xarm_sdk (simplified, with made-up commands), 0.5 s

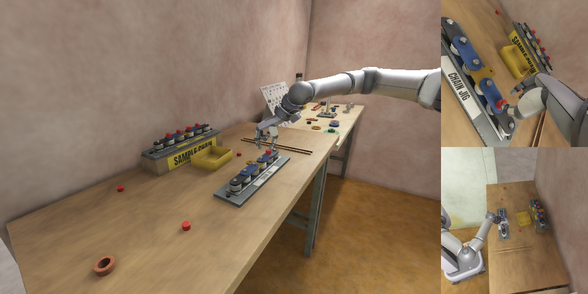R 514 -169 76, 0 0 -100, 100 1 0, 14, tips 13 21 104, 13 58 105, 5 36 62, -8 34 55. Base. Camera 376 466 340, 41 -83 -38, -91 -42 -6
arm.set_servo_cartesian([513.5, -169.4, 75.8, -179.8, 0.0, 90.3])
arm.set_gripper_position(143)
arm.move_thumb(13.0, 20.9, 104.0)
arm.move_index(13.1, 58.1, 105.3)
arm.move_middle(5.0, 36.1, 61.9)
arm.move_ring(-8.0, 33.5, 55.2)
base.move(0.0, 0.0, 0.0)

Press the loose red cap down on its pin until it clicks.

arm.set_servo_cartesian([521.8, -169.0, 73.6, -180.1, 0.1, 90.3])
arm.set_gripper_position(138)
arm.move_thumb(12.3, 20.6, 104.0)
arm.move_index(13.0, 57.7, 105.2)
arm.move_middle(4.9, 36.3, 62.1)
arm.move_ring(-8.0, 33.6, 54.7)
